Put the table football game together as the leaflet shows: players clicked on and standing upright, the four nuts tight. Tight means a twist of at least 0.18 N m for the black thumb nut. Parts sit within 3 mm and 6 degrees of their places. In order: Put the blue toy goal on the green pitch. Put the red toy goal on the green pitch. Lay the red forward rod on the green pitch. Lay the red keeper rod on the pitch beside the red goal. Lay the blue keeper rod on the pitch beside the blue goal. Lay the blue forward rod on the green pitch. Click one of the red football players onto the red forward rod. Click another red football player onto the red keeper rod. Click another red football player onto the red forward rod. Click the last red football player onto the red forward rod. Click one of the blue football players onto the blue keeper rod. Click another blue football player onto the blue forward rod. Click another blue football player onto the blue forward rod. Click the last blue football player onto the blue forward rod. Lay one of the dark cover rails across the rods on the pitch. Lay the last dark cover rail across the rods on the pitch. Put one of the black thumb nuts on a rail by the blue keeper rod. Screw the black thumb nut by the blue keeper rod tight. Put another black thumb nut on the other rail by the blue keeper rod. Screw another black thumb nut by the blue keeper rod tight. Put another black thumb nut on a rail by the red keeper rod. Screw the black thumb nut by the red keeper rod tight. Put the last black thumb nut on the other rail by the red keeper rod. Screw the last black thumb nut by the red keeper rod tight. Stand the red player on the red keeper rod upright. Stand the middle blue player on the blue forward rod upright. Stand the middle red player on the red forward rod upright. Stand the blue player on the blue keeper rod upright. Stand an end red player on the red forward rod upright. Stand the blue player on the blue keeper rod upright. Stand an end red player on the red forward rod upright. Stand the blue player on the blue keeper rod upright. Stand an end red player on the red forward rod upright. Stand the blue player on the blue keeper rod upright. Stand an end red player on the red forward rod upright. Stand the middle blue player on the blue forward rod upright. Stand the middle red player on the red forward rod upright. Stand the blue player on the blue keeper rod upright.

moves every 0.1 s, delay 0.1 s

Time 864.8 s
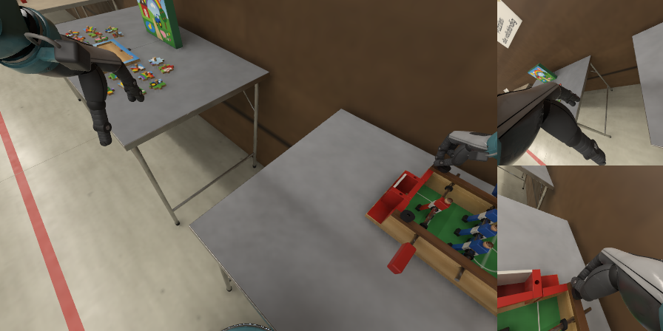C551 R630609348500600501510499600000t523548620i516558625m506543572e633543253 L449555329500600497492497400096t515512623i521394624m504394625e385539285

Rt492494504
Rt494496503
R503503498t496504498i502488496m500500498
Rt497516491i504476490m500500497
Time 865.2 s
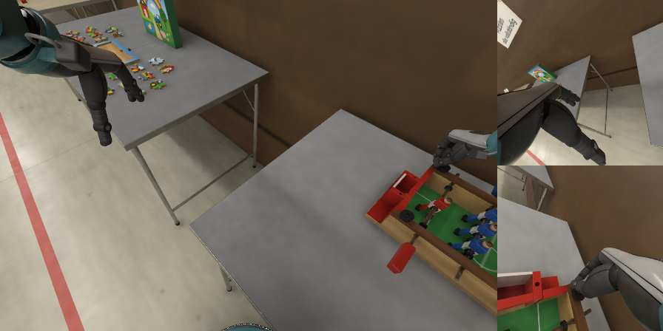C551 R629609348499600501510499600000t521548623i516560625m506543574e633543253 L449555329500600497492497400096t515512623i521394624m504394625e385539285

R503502499t499524486i506470485m500500497
R503499499t498519489i504477488m500500497
R502496499t493491503i498505502m500500499
R502492499t494493502i500502501m500500503
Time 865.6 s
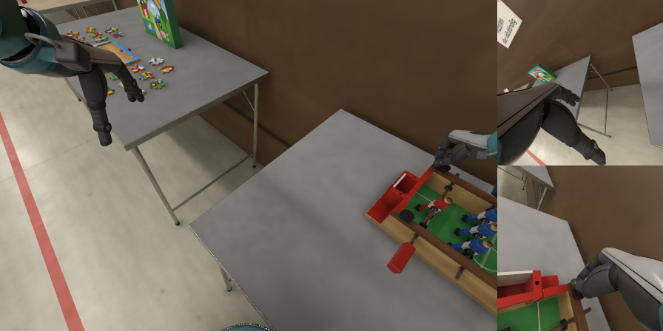C551 R629609348500600501510499600000t522549621i516556624m506543570e633543253 L449555329500600497492497400096t515512623i521394624m504394625e385539285

R501491499t496507497i502488496m500500502
R502492500t499522489i505475488m500500498
R500494500t502527486i506472485
Rt497494502i499503501m500500499
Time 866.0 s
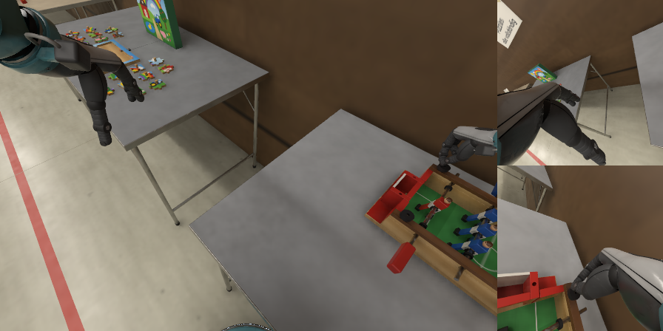C551 R630605348500600501510499599000t518546622i516555624m506543571e634542253 L449555329500600497492497400096t515512623i521394624m504394625e385539285

Rt497497502i500499501m500500504
hold
Ri501496500
Ri501495500
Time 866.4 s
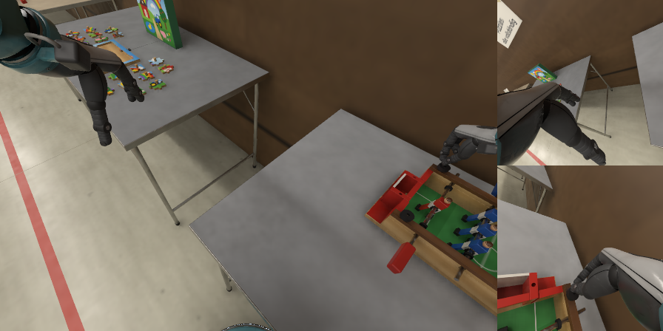C551 R630605348500600501510499600000t516543624i516556626m506543574e634542252 L449555329500600497492497400096t515512623i521394624m504394625e385539285

Rt500512495i502487495m500500499
Rt501514495i502486494m500500497
Rt500505498i501495498
Rt500503499i501497499m500500497
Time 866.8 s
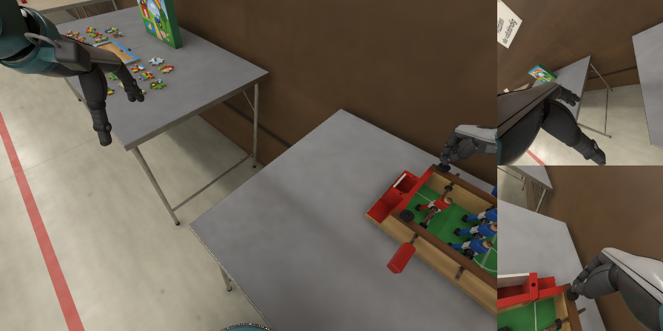C551 R630605348500600501510499600000t515544624i516553625m506543572e634542252 L449555329500600497492497400096t515512623i521394624m504394625e385539285

R499500501m500500497
Rm500500497
hold
hold
Rt500502499i500497499
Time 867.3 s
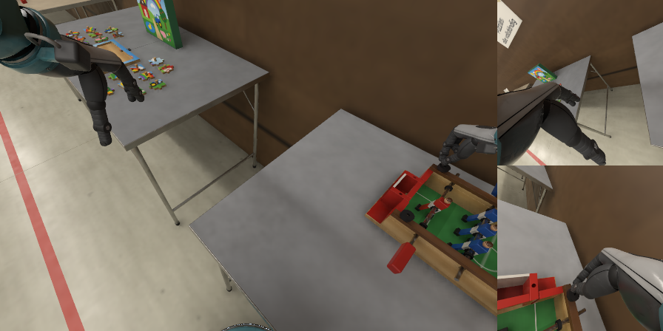C551 R630605348500600501510499600000t515543624i517555626m506544568e634542253 L449555329500600497492497400096t515512623i521394624m504394625e385539285

Rt500494500i500504500m500500502
Rt500483500i499514500
Rt500478500i499518500m500500502
Rm500500502
Rt500492500i499508500m500500502
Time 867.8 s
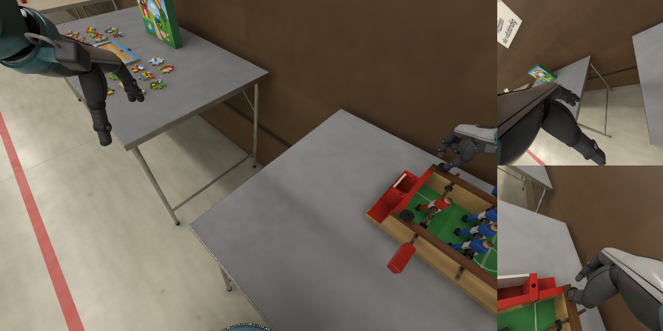C551 R630605348500600501510499600021t515522624i516572626m506543571e634542253 L449555329500600497492497400096t515512623i521394624m504394625e385539285

Ri499502500m500500502
Rm500500502
Rm500500502
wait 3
R500492500500495500500t500498500i500502500
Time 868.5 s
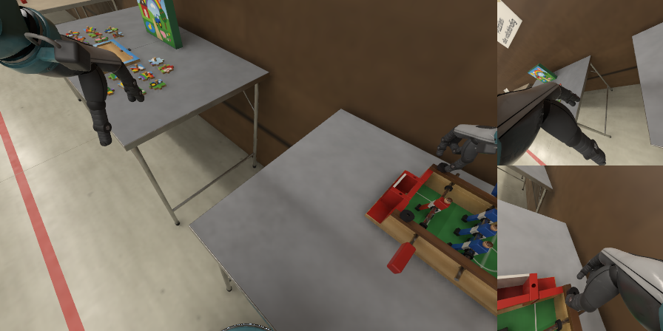C551 R630605348500600501510499600023t515521624i515573626m506543574e634542253 L449555329500600497492497400096t515512623i521394624m504394625e385539285

R501485499500489500500
R503488499500480500500t500499500
R504496498499472500500
R504502499499467500500i500499500
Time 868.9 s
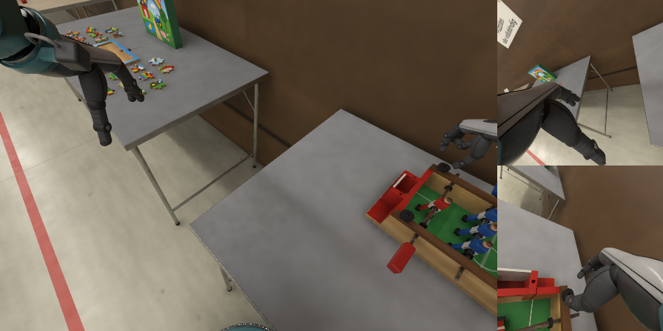C551 R631601347500600500477500597025t515519624i515575626m506543574e633542253 L449555329500600497492497400096t515512623i521394624m504394625e385539285

R503504499500465500500
R502505499501468500500
R502505499501473500500
R502504499500479499500
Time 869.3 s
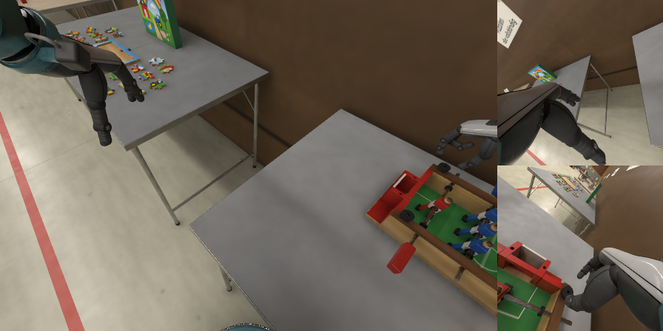C551 R632603347499600500441499581025t515519624i515574626m506543574e629546262 L449555329500600497492497400096t515512623i521394624m504394625e385539285

R501503499500485499500
R500501500500492500500
hold
hold
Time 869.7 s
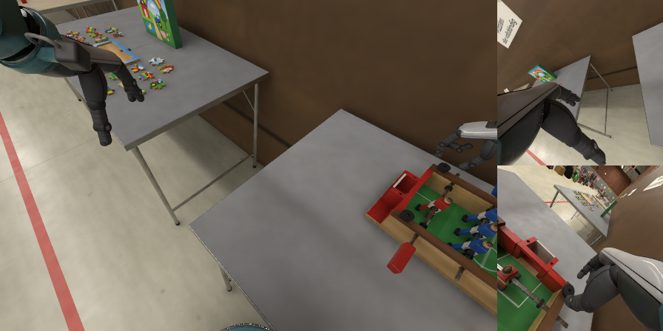C551 R632603347499600500430499572025t515519624i515574626m506543574e626547266 L449555329500600497492497400096t515512623i521394624m504394625e385539285

hold
hold
R501507500
R502514500499500499500
R501516500
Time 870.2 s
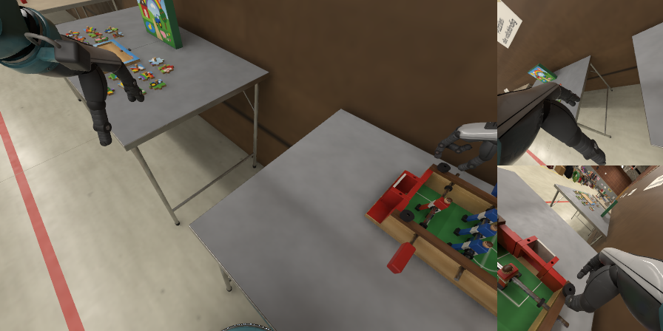C551 R632606347500600500430500572025t515519624i515574626m506543574e626548267 L449555329500600497492497400096t515512623i521394624m504394625e385539285

R500514500
R500508500
hold
hold
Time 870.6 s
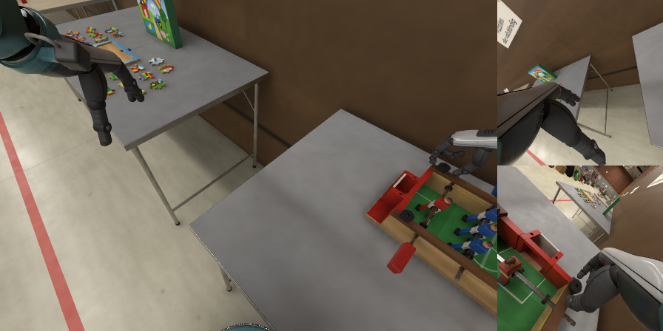C551 R632610347500600499430501572025t515519624i515574626m506543574e625549268 L449555329500600497492497400096t515512623i521394624m504394625e385539285

R500500500
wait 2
Rt500505500i500494500
hold
Ri500493499
Rt500504500i500493499
Ri500494500
